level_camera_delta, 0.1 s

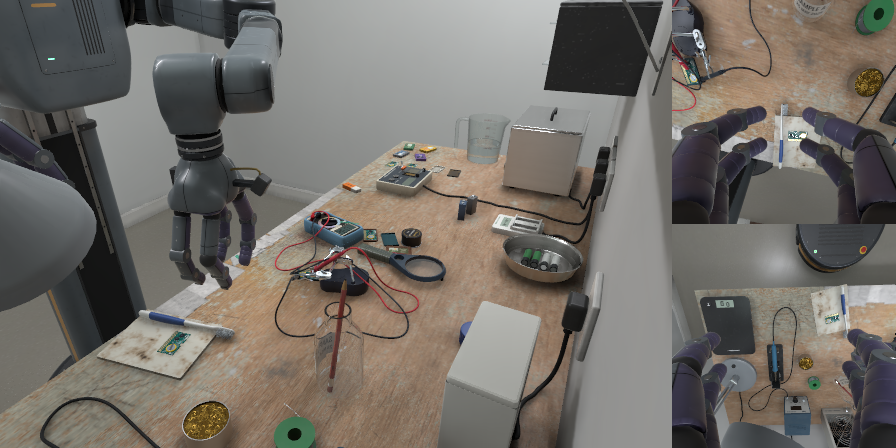R -384 211 409, 0 100 0, 51 0 86, 151, tips 22 -87 176, 22 87 176, -22 87 176, -22 -87 176. L -183 365 564, 0 100 0, -27 0 -96, 42, tips 22 31 176, 22 -31 176, -22 -31 176, -22 31 176. Camera 515, -1 47 88, 100 2 0

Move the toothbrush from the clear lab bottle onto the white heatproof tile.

R500500500 L500496500500500500499t500500500i500500500m500499500r500501500
